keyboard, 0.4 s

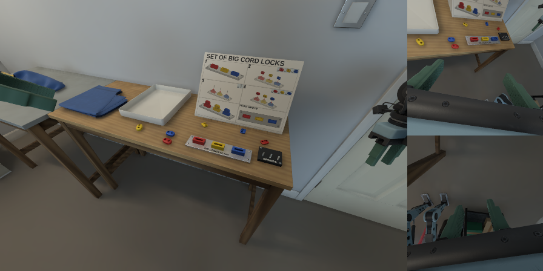R 533 360 291, 2 98 -21, 100 0 10, 42. L -293 133 257, 63 65 43, 67 -19 -71, 110. Base. Head 5 42. Camera 1223, 0 66 75, 100 0 0

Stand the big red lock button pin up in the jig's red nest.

B 8 17 0.7
